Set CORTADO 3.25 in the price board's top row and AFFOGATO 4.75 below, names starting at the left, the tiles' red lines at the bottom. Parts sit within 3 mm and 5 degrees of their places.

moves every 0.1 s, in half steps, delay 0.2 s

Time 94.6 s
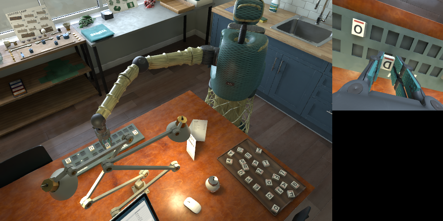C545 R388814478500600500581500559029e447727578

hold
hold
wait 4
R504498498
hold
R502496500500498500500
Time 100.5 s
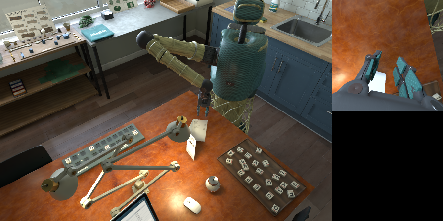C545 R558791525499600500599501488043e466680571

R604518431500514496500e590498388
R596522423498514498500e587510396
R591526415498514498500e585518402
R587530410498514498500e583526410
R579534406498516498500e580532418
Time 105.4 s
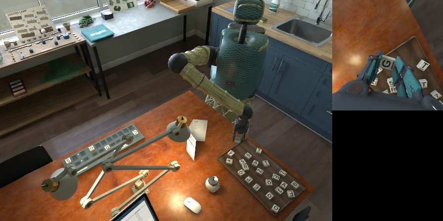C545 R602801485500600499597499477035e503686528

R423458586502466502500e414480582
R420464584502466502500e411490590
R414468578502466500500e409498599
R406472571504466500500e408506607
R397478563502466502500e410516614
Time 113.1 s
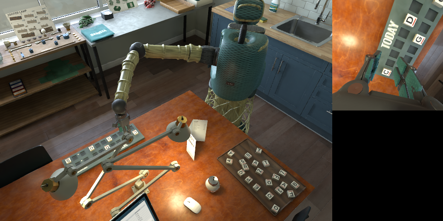C545 R427795491499600499432500573044e440716609

R615448492500492498500
R615446492502494498500
R613444492502494498500e511470483
R613442492500492498500e511474481
R610440494500492498500e513470477
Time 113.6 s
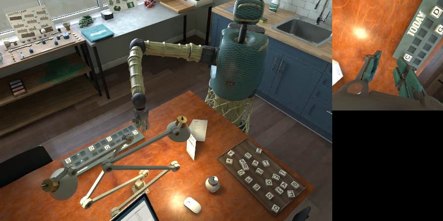C545 R458781489499600500427499568044e442707607

R610438494500492498500e515466473
R611440492502492498500e520460467
R613442490502492498500e524456459
R615446488500492498500e526460455
R617452484500492498500e529462449
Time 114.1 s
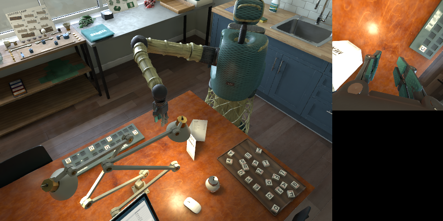C545 R488765488499600499422500563044e447697598

R617462482502492498500e533462440
R619474476500492498500e540464432
R622486470500492498500e544468426
R620504466500492498500e548476416
R618520462500492498500e551484412
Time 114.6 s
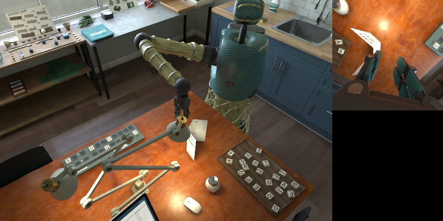C545 R520755483499600499418500557044e458687581

R612536458500492498500e553496409
R606548455500492498500e555504409
R600560455500492498500e555512409
R595566453498492498500e557520411
R590574455498494498500e556528415
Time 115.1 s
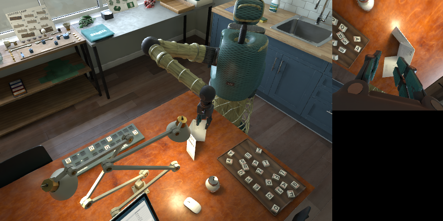C545 R551763472499600500413499550044e473685556

R584580454498494500500e556536417
R578586456498492500500e556542421
R574592456498492498500e556548425
R568598459498492498500e554554431
R560598461498492500500e551558437
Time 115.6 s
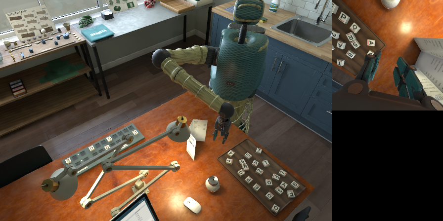C545 R574785459499600501410499544044e490695533

R548592468498492500500
R535580476498492498500
R523562483498494498500
R513548489498494500500e513532483
R506534494e505526490
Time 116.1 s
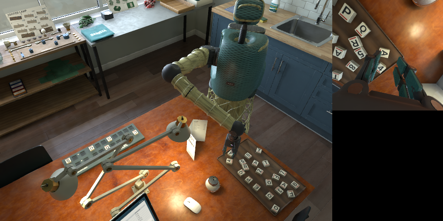C545 R587809451500600501407500537044e501708520

R502520498498498500500
R500510498
hold
R500502500
hold
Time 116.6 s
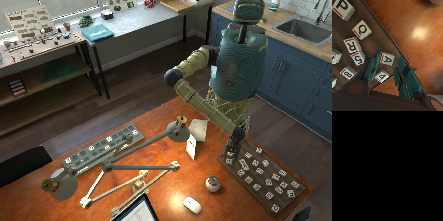C545 R589816450500600500406500535044e502712518

hold
hold
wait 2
R500502500
hold
hold
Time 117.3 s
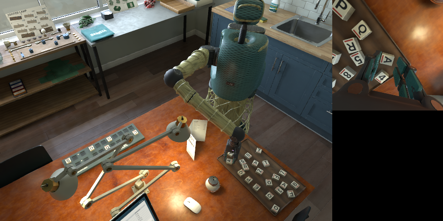C545 R589816449500600499406500535044e502712518

hold
R502506500500496500500
R504514498500494500500
R502518498
R502516498
R500512500
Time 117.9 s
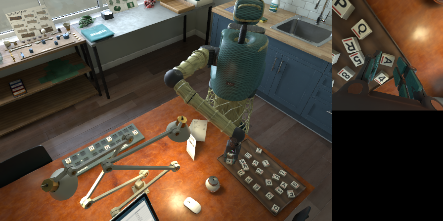C545 R589818449500600500405500532044e503713517

R500508500
hold
hold
hold
R500500502500500500478
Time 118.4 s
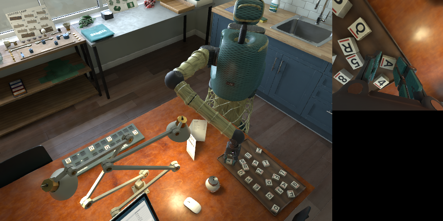C545 R589821449500600499405500532044e503714517

hold
R500500500
hold
R500494500
R500484500e494498504
R498468502500506500500
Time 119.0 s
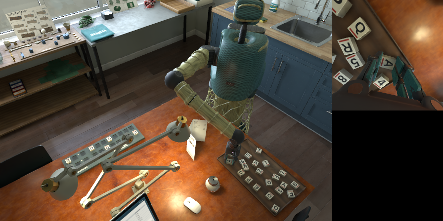C545 R589821449500600500405500532035e503714517

R496456504500516500500
R488440507500528500500
R475426515502540500500e476450531
R461414524502546500500e462446544
R448406531500546500500e455438556
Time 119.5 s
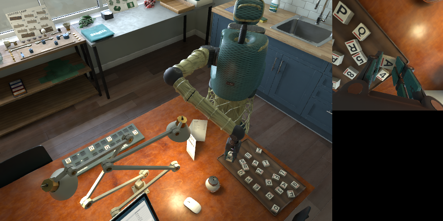C545 R587809450500600499412500547035e500705522

R440404537502546500500e451434566
R434408541502546500500e450436570
R428412542502548500500e450440576
R424416544502548500500e450446582
R420422546502546500500e450454584
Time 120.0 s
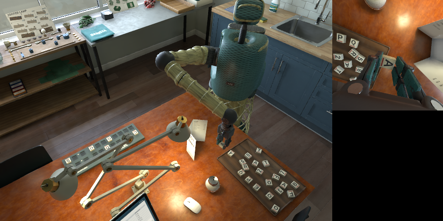C545 R571783460500600499441501581035e486687540

R418426546502546500500e451458588
R413432548502548500500e453464590
R407436549502548502500e453470592
R401444547502548502500e453478594
R398456545502548500500e457486592
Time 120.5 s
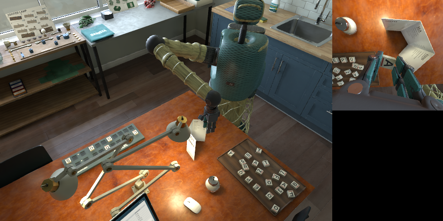C545 R548763473501600499483501598035e472676566

R392472540502546500500e457498588
R386490534502546500500e458508580
R382510528502548502500e462516570
R383528520502548502500e465524558
R385538512502548502500e469526548
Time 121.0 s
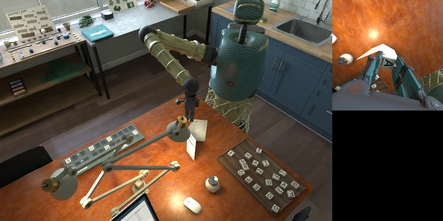C545 R519755484501600499528500596035e460677589

R385544508502546502500e472528539
R386546504500546502500e474530535
R386546504500548502500e478530529
R386544504500548502500e481528525
R386542502500546502500e483526521
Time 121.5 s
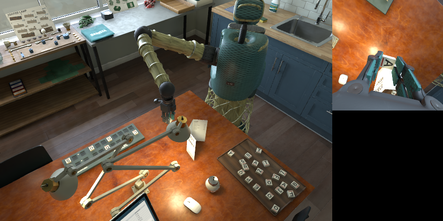C545 R487766487501600500567499574035e452685600

R386542502500546502500e485526515
R386542502500548502500e487526511
R386542502500548502500e490522505
R386540502500546504500e490524501
R386540502500546504500e490526497
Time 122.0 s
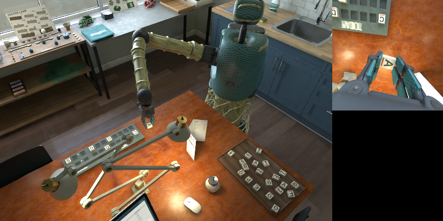C545 R456777488501600500593499537035e448692604

R386542502500548502500e492526492
R384542502500548502500e493528486
R386544502500546502500
R388544502500546504500
R388546502500548504500
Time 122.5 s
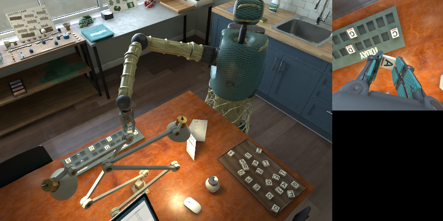C545 R424788488501600500600499492035e446700601

R390548500500548502500e498540464
R392552500500546502500e498548458
R400554501500546504500e502546454
R416550502500548504500e504544456
R436542501500544504500e504542464
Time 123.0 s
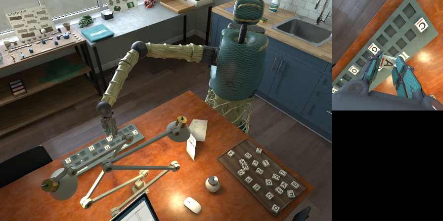C545 R394802489502600500586499450035e446711589

R452534500500540504500e504536468
R468530498500532502500e507524474
R484522499500520502500
R494514500500512502500
R500508500
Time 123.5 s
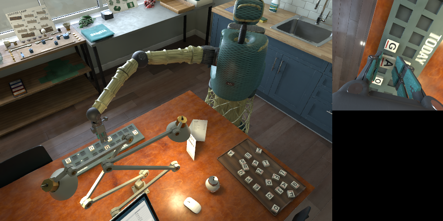C545 R379812489501600500562500422035e447720581

R500504500
hold
hold
R502498500
hold
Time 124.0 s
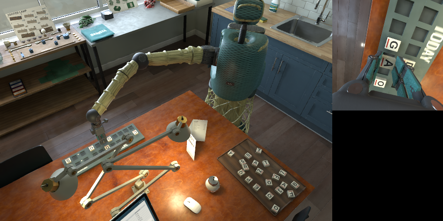C545 R378814489500600500560500420035e447721580

hold
hold
hold
R504496500
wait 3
R502504502
R502510504
R502512504
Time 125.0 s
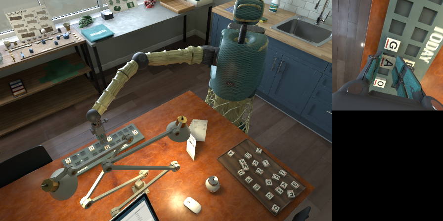C545 R379814489500600500560500420035e447720580

R502510502
R502508500
R502508500
R502508500
R502508500
